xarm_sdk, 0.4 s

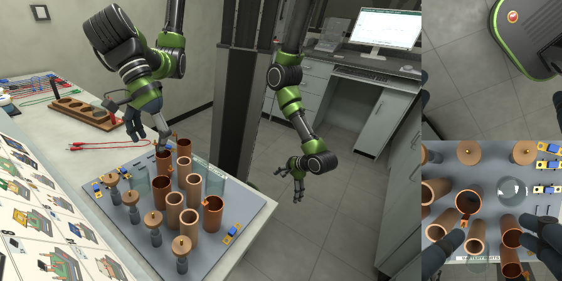R 566 -64 1045, -1 -1 -100, -26 -97 1, 57, tips 0 -37 145, 12 36 147, -12 37 147. L 166 315 674, -11 -10 -99, -69 -71 15, 126, tips 0 75 145, 12 -74 147, -12 -74 147. Base. Camera 915 205 1337, -79 -26 -56, -35 93 6
right.set_servo_cartesian([566.4, -64.1, 1044.6, 179.5, 0.6, -14.9])
right.set_gripper_position(382)
right.move_thumb(0.0, -37.3, 145.4)
right.move_index(11.5, 36.5, 146.8)
right.move_middle(-11.5, 36.5, 146.8)
left.set_servo_cartesian([166.3, 315.2, 673.7, 171.5, 0.6, -44.6])
left.set_gripper_position(850)
left.move_thumb(0.0, 75.2, 145.4)
left.move_index(11.5, -74.1, 146.5)
left.move_middle(-11.5, -74.1, 146.5)
base.move(0.0, 0.0, 0.0)

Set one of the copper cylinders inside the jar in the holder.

right.set_servo_cartesian([588.9, -24.5, 1008.6, 179.8, 0.1, -9.7])
right.set_gripper_position(384)
right.move_index(11.5, 36.0, 146.8)
right.move_middle(-11.5, 36.7, 146.8)
left.set_servo_cartesian([166.2, 315.2, 673.7, 171.6, 0.6, -44.6])
